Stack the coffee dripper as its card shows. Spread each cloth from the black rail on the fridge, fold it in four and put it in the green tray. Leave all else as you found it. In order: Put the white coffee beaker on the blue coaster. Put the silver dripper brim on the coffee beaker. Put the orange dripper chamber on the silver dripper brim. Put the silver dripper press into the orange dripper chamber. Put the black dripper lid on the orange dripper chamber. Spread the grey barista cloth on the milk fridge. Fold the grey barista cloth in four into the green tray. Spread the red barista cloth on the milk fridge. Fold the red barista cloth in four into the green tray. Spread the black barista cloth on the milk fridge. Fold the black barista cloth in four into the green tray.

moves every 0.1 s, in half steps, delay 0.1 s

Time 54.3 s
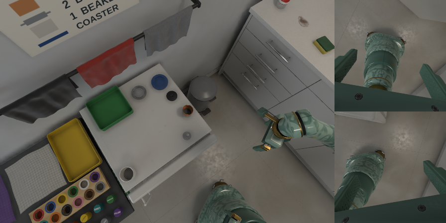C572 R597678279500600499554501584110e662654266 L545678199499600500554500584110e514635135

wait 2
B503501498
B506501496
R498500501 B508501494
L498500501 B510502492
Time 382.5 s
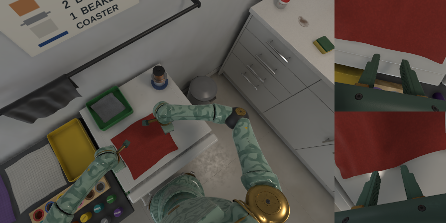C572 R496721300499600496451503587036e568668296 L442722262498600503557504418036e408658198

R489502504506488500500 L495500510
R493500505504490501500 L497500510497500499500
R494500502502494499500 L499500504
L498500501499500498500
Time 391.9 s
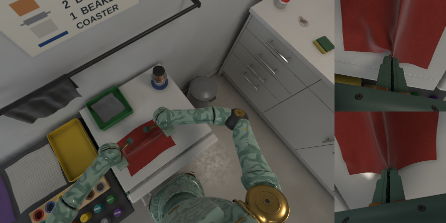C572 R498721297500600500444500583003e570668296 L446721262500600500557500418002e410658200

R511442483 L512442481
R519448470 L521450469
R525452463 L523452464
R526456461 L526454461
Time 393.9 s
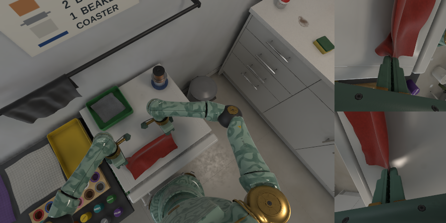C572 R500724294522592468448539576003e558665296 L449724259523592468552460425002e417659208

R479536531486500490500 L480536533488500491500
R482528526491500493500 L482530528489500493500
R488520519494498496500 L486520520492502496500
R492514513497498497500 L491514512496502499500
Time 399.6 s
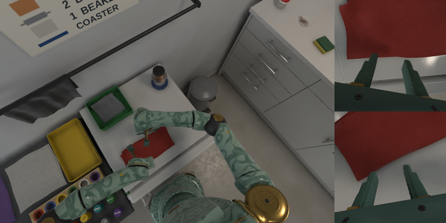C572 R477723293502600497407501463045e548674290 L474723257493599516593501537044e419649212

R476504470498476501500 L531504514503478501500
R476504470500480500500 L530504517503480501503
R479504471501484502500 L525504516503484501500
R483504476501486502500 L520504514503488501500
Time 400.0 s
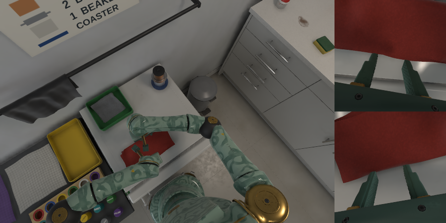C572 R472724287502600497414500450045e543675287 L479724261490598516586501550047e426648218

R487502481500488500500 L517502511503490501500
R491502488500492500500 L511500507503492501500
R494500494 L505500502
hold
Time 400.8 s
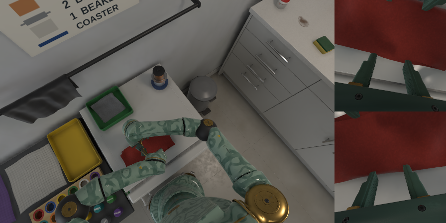C572 R470725283502600497417500444045e541676286 L482725263489598517583500555047e429649220

R506524500500508500500 L501524502500508500500
R504530501500508500500 L501530502500508500500
R504530499500506500500 L501530502502506499500
R502528499 L500528500
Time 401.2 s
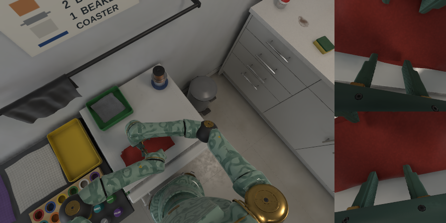C572 R471731284502600496414500449045e542679285 L482731264490598517586500551044e430654219

R500522500 L500522500
R502514499500500500497 L502514499
R502506499 L502506499
hold
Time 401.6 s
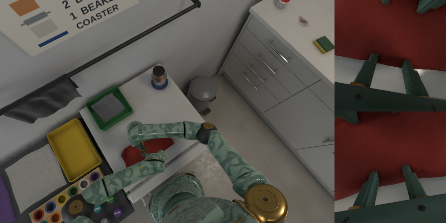C572 R470734284502600497414500449042e542681284 L482734264489598518586500551044e430656219

hold
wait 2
R502506499500500500503 L501500497
L500496500
R502504499499500498497
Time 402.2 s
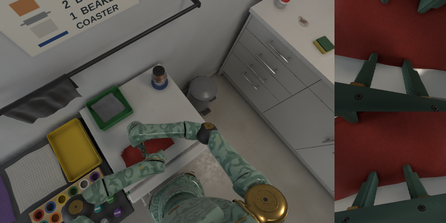C572 R470734284501600497414499449045e542681284 L482734264490598518586500551044e430656219

L497498503
R502506499 L499504503
L500506500
L500506500
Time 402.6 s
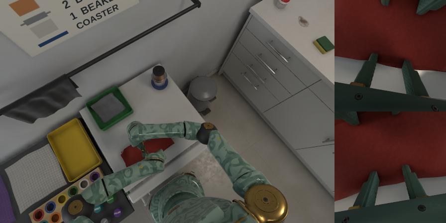C572 R470734284501600497414499449042e542681284 L482734264490598518586500551044e430657219

R502506499500500500493 L500506500500500500490
L500506500500500500490
hold
L500506500499500498503
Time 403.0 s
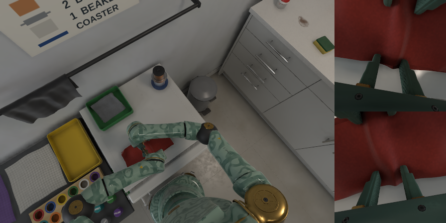C572 R470734284501600497414499449035e542681284 L482734264490598518586500551037e430657219

R502506499499500498493 L500506500499500498495
hold
hold
hold
R503506501499500498493 L500506500500500500492
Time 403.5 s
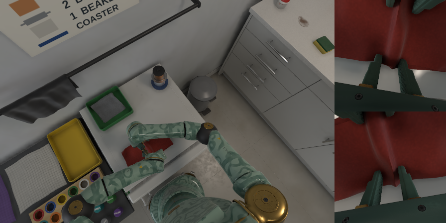C572 R470734284501600497414499449028e542681284 L482734264490598518586500551029e430657219

hold
hold
hold
R502506499500500500490 L500506500500500500492
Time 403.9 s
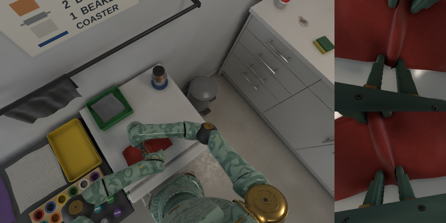C572 R470734284501600497414500449022e542681284 L482734264490598518586500551021e430657219

R502506499500500500490
hold
hold
R502506499499500498494 L500506500500500500493
R502506499499500498494 L500506500500500500493
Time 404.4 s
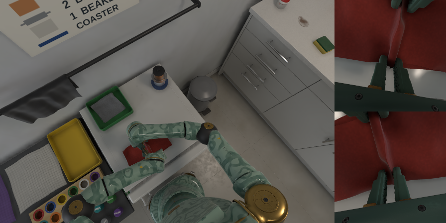C572 R470734284501600497414499449009e542681284 L482734264490598518586500551010e430657219

L499506498500500500495
R503508501 L499506498499500498495
hold
hold
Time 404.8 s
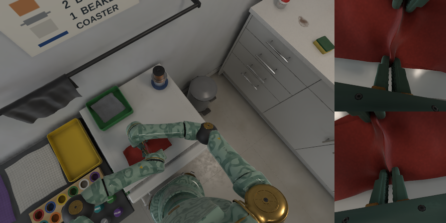C572 R470734283502600497414500449009e542681284 L482734264490598518586499551007e430657219

hold
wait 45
R503500501 L499498498
R503492501 L499490498
R501484502 L500482500
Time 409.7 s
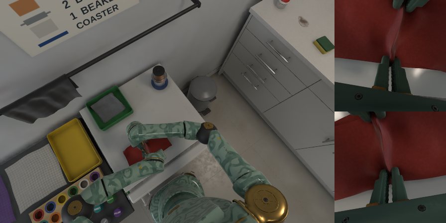C572 R470733284502600497414500449007e542680284 L482733264490598518586499551006e429656219

R500478500 L500476500
R502474499 L499474498
R500472500e501492504 L499474498
R500472500 L502474499
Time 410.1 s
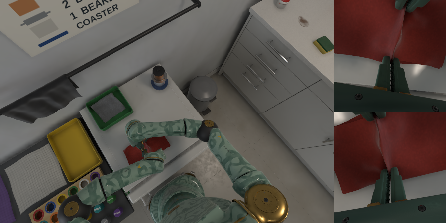C572 R471728284502600497414500449005e542678286 L482728264490598518586499551004e428652219

R499474498 L502474499499500503490
R500478500 L502476499
R500480500 L502478499500500500500
R500488500 L500486500
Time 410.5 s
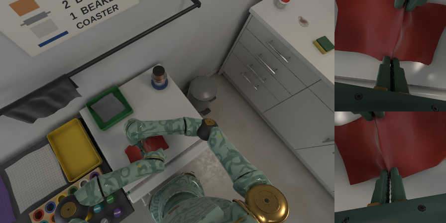C572 R471722284502600497414500449005e542675287 L482722264489598518586500551003e429648220

hold
hold
hold
R501498497
hold
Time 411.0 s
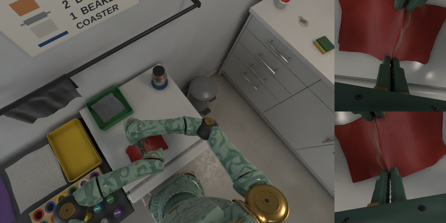C572 R471722284502600496414500449005e542675287 L482722264490598518586500551003e428647220

hold
R500500500
hold
R500498500 L501498497
R500486500501502502500 L499486498
R500470500 L498470501
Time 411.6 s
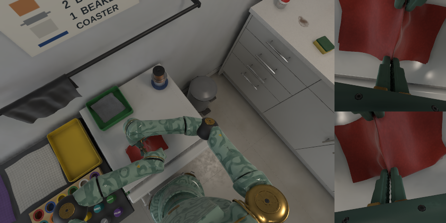C572 R470721284502600497414500450005e542674287 L482721264490598518586500551003e428647219

R498454501500502500500 L498452501499502498500
R498444501499504498500 L496442499497504499500
R499438503499504498500 L496440499498504501500
R499442503498506501500 L494446500498506501500
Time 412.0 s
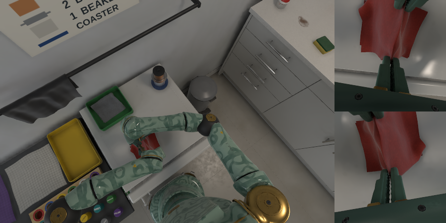C572 R470707284502600496412500452005e541666291 L481708265491598517588500548003e427638219

R498456505497510503500 L492456501497510503500
R496472506495512504500 L488470502496512506500
R496484508496516506500 L484484504496516506500
R497492510497520510500 L482492502496520508500
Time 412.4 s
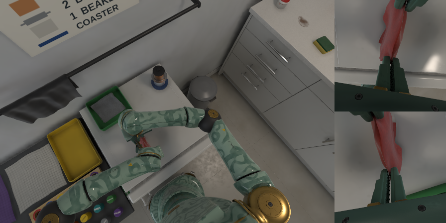C572 R469702286498600494408496461005e542661293 L478702265489598515592504540003e425634218

R495496508495520510500 L482494504497520510500
R496496508495520510500 L481494505496520512500
R496496508497518510500 L480496503496520512500
R496496508497520510500 L482496502497520510500
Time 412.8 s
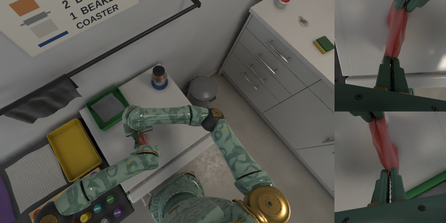C572 R468701288489599491404487475005e545663293 L474701266483598514596513525003e425633218

R495496508498520511500 L481496505499520509500
R495496508498520511500 L481496505500520511500
R496496508500520511500 L481496505498520511500
R496496508500520511500e514514497 L481496505498520511500
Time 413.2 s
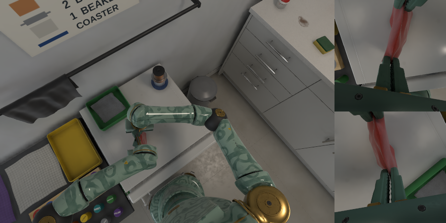C572 R467700290480598492403479490005e549665294 L469700267478596516597520510003e425633217

R496496506500520511500 L481496505500520511500
R496496506500520511500 L481496505500520511500
R498496505500520511500 L481496507500520511500
R498496505500520511500 L481496507502520510500
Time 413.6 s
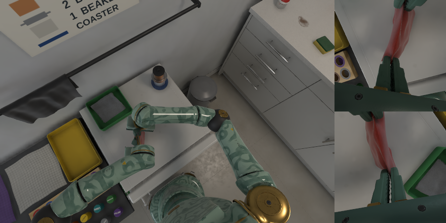C572 R466700291471595495405471506005e552668294 L465700269473594519596528495003e423633216

R496494506502518510500 L481496507502520510500
R496496506502520510500 L479494508502520510500
R496496506502520510500 L479496508502518510500
R496496506502520510500 L480496509502520512500e492512495
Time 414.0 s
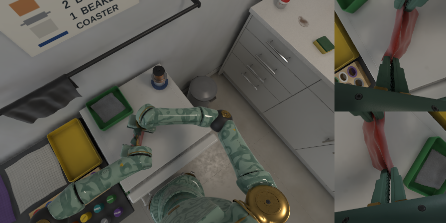C572 R465699293462592502410463521005e555669294 L460699271469592525591537479003e421633214

R496498506503520509500 L480498509504520511500
R494498506503520509500 L480498509503520509500
R493498505503520509500 L480498509503520509500
R494498506505520509500 L478498510503520509500
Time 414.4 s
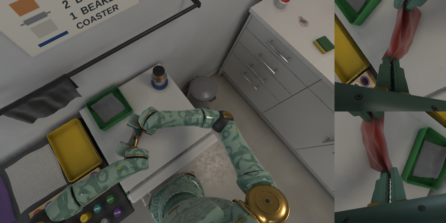C572 R464698294457590509416456533005e556671293 L456699273466589531584543468003e418636212

R496498506505520509500 L479498512505520509500
R493498505505522509500 L481498511505522509500
R493498505505520509500 L481498511505522509500
R493498505505520509500 L479498512505520509500
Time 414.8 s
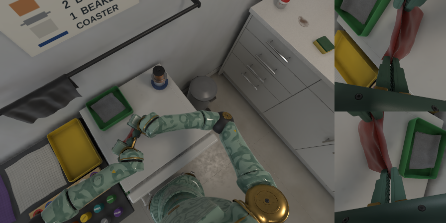C572 R462698295453586519425450544005e557673292 L451698276466585540575550456003e415639209

R493498505505520509500 L479500514505520509500
R493498505507520508500 L481498513507520508500
R492498503507522508500 L481496513507520508500
R492498503507522508500 L481498513506522506500
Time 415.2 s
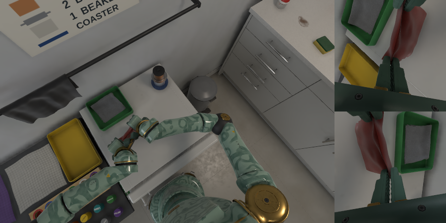C572 R461698296452582531437443553005e555675291 L446698279468581548564557448003e411641205

R494498502506520506500 L481500513506522506500
R492498503506520506500 L479498514507520508500
R492498503506520506500 L481498513509520507500
R492498503508518505500 L483498512508518505500
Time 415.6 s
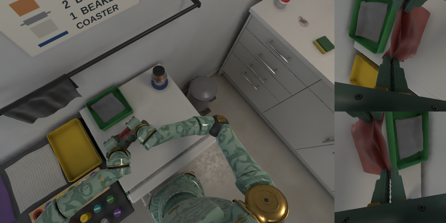C572 R459698297453578542449438559005e552676290 L442698282472577557552562442003e407644200

R494498502508516505500 L485498512506516504500
R496498499506514504500 L488498509506514504500
R496498501503510503500 L492498507505510502500
R498500501503508501500 L495498504503508501500
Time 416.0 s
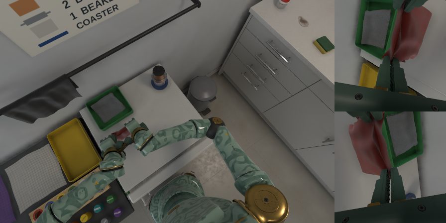C572 R457698298456574550457434561005e549678288 L439698285476574563544566439003e405646197

R499500498503504501500
L500500500
hold
L500498500
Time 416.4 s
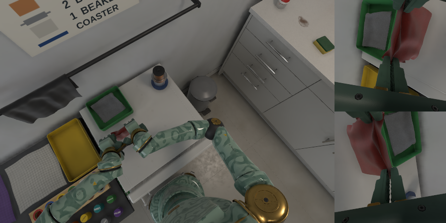C572 R457698298456574552459433561005e548678288 L439698285477574564543566439003e405646196

hold
hold
hold
hold
R500498500e497506499
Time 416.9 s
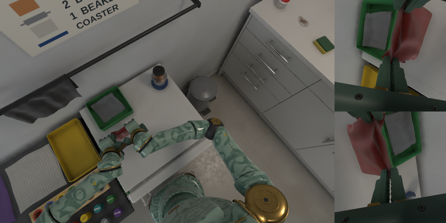C572 R457698298456574551458433561005e548678288 L439698285477574564543566439003e405646196

Re496510499
R502498499e495512504 Le496506499
R500496500e494514506 L500496500e494508502
R500496500e490516508 Le492510503
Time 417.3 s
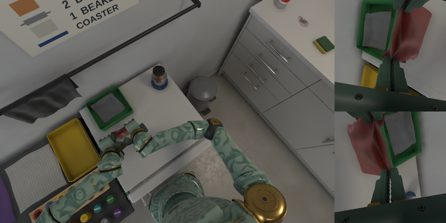C572 R457698298456574551458433561005e547681288 L439698285477574564543566439003e404647196

Re489518510 Le492510503
Re487522511 L501498497e491512503
Re483524512 Le491514505
R500496500e482524515 L500496500501500502500e491516505
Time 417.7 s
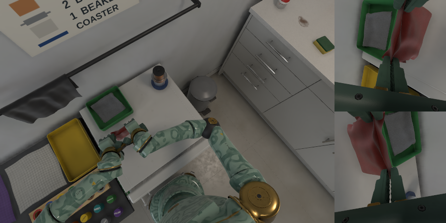C572 R457697298456574551458433561005e545685291 L439698285477574564543566439003e402650197

Re480524516 Le490516508
Re480522516 L502498499e490516508
R500498500e481520518 Le492516507
Re481518518 Le492516507
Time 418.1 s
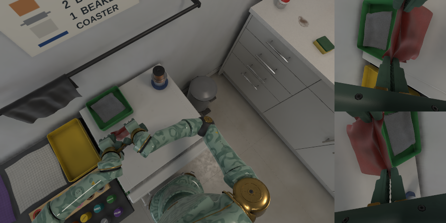C572 R457697298456574551458433561005e541691294 L439697285477573564542567439003e400654199

Re481516518 Le492516507
Re482512519 Le492514507
R499498498e482508521 L500500500e492516507
Re484504521 Le492514507
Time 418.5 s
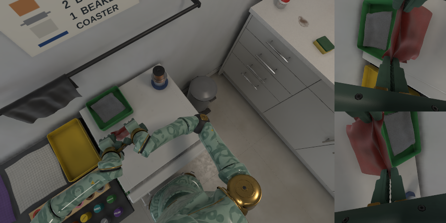C572 R458697298456574552458433561005e537694299 L439697285477573564542567439003e399658201

Re490502519 Le493512505
R500500500e493500515 Le495510504
Re494500513 Le495508504
L500502500
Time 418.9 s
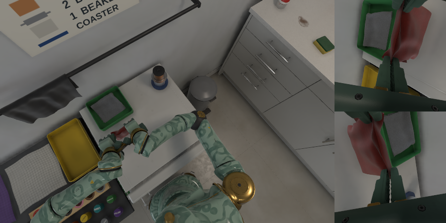C572 R457697298457574552458433561005e534694302 L439697285477573564542567439003e398660202

R500500500e498500507 L500502500e498504501
Re499500504
hold
hold
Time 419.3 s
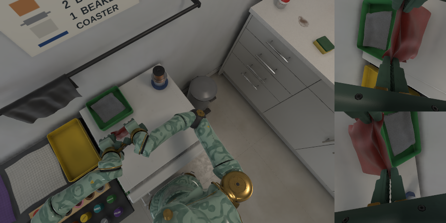C572 R457698298457574552458433561005e534693303 L439698285477573564542567439003e397660202

hold
hold
hold
R492504507e501500502 L492502507500502500500
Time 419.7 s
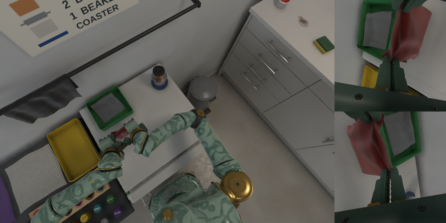C572 R457698298457574552458433561005e534693303 L439698285477573564542567439003e397660202

R483508517498498501500e500500500 L483506517
R472510527 L474510529
R467512533 L468512535
R466516536 L465514538
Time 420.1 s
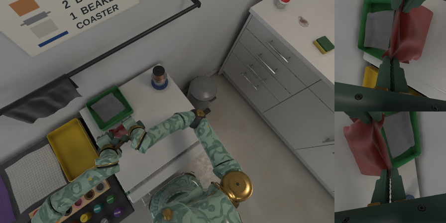C572 R452699302456574550458433562005e532696302 L434700290477574564542567438003e397664203

R466516540 L466514540
R469514543 L468514541
R471514544 L469512543
R471516543e484516487 L471516544
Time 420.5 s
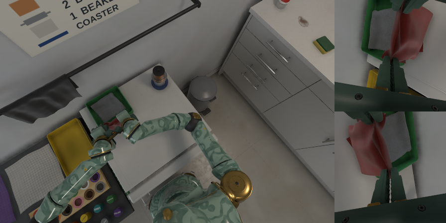C572 R445703312456574550458433562005e530698300 L426703299477574564542566438003e398669206

R471520543500500500500e482514485 L471518544
R471524543 L471520543
R473522542 L473520542
R474524539 L475524541
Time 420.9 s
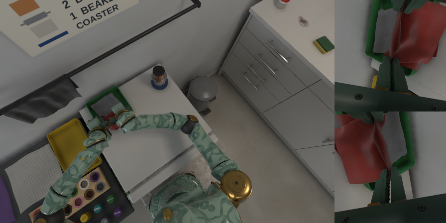C572 R438707322457575550458434562005e526699297 L420708309477574564542566438003e401673210

R474526539500500500500 L475526541502500499500
R474530539 L474528539499500498500
R473530537500500500500 L474528539
R475530537498500501500 L476530539498500501500
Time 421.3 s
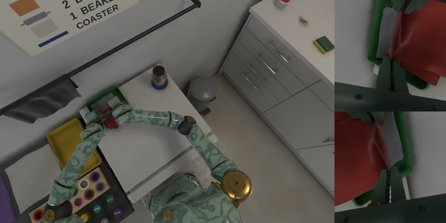C572 R431714331457575550457434562005e522698295 L413714318478575563543565438003e405677215

R477530536497500499500 L477528536
R477530532 L478528533499498503500
R480526526 L481524528499496503500
R488518519500500500500 L487516522
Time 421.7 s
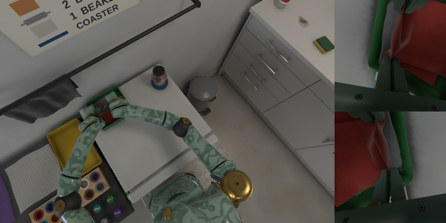C572 R426721339458576549457436563005e517695292 L408721326477576561543564437003e411681221

R491512512 L492512513498500501500
R496506506 L496506506
R498500501 L501500502
hold
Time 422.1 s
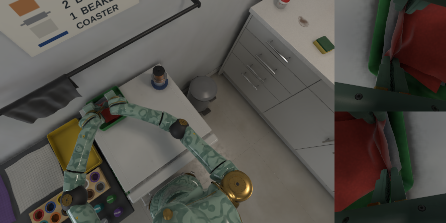C572 R424723341458576549457436563005e515694291 L406723329476576560543564436003e414682224

hold
R499506503497496503500 L496504501499496504500
R496514508496494506500 L493510505498494507500
R497516510499498503500 L495514508498494505500
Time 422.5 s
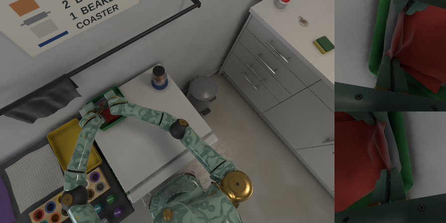C572 R424724342456576547456436563005e515694292 L406724329474576560543564437003e415682225

R496516508 L495516508
R493514505 L494514506499498503500
R496512506501502497500 L496512506
R499506504
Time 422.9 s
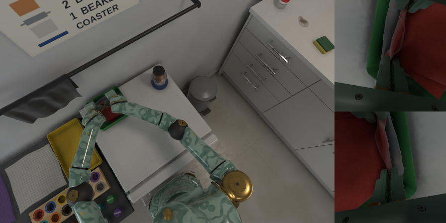C572 R422728344456576547456436563005e513694290 L404727331471576558543564437003e419683227

hold
hold
hold
hold
R498498501501500502508 L499498503500500500510
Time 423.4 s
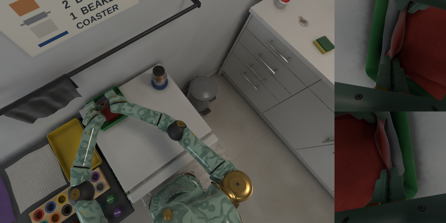C572 R422728344457577548456436563005e513694289 L404728331470576558543565437003e419683227

R497496503 L498494505
R497494503 L499494504
R497492503 L499494504
R498496505 L496496506
